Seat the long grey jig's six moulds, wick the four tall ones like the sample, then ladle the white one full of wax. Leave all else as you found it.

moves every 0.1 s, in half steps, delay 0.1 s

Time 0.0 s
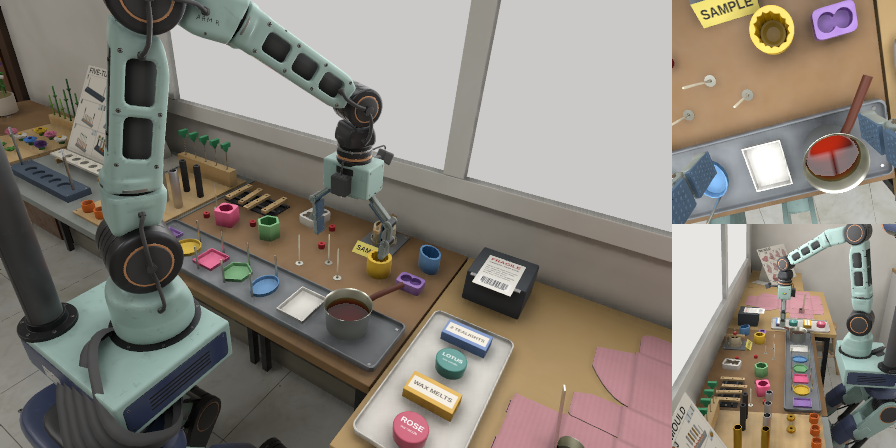C531 R511625439500600500584500445138e442512404

hold
R500500502
R499500506 B498498500
R497500510 B496496500
R498500514 B494495500
R498500520 B493494500
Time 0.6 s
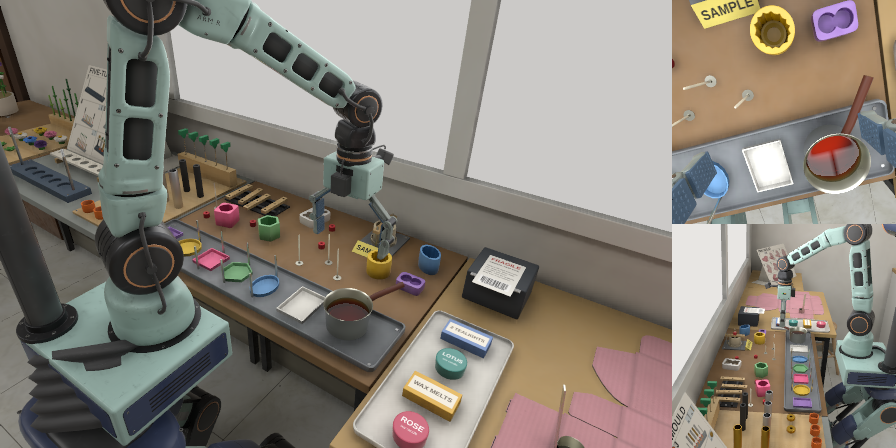C531 R511625439500600500584500445138e442512403

R499500522 B491493500
R499500524 B490491500
R497500527 B489490500
R496500531 B489490500
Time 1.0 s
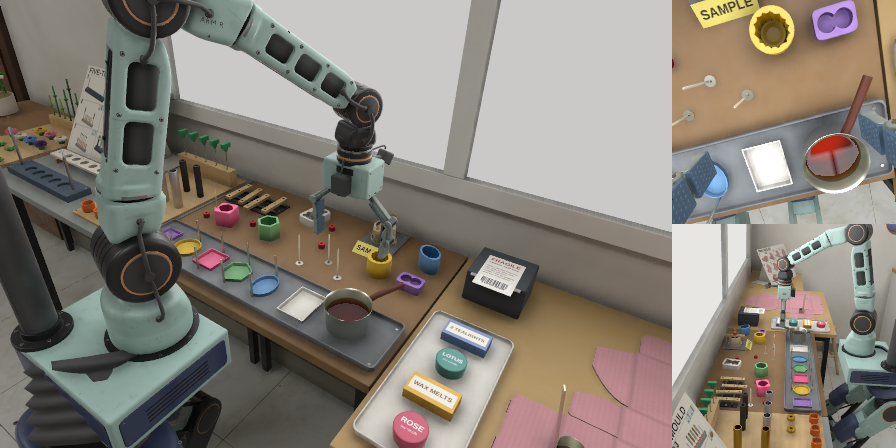C531 R511625439500600500584500445138e444512400

R496500531 B489490500
R497500529 B489490500
R497500529 B489491499
R497500527 B489491499
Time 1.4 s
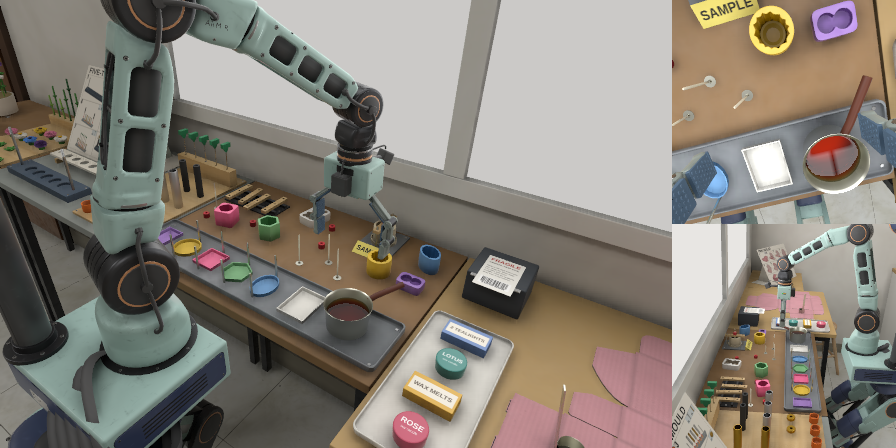C531 R511625439500600500584500445138e446513396

R499500524 B490492500
R500500520 B492493500
R498500516 B494495500
R497500512 B496496500
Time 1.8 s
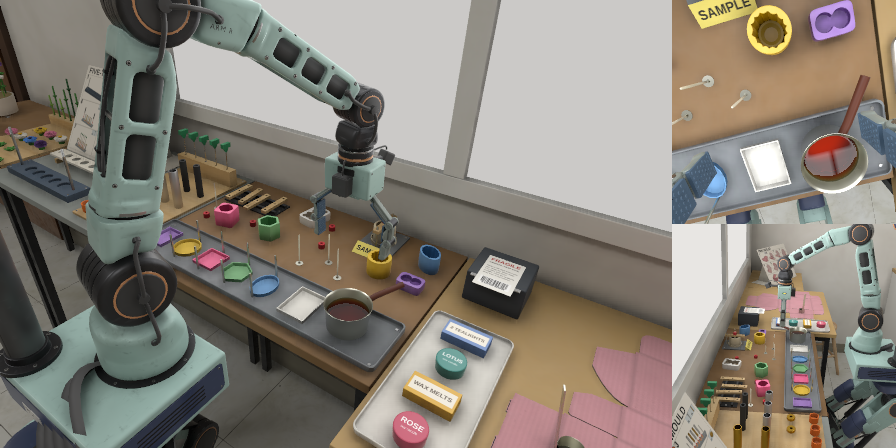C531 R511625438500600500584500445138e448513392

B498498500
hold
hold
hold
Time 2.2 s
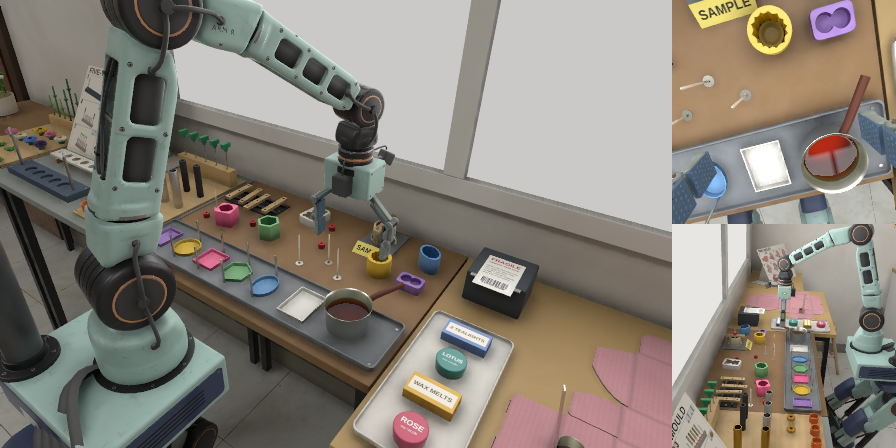C531 R511625439500600500584500445138e449514391

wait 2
R500502500
Re504490504
Re507484507
Re509480509
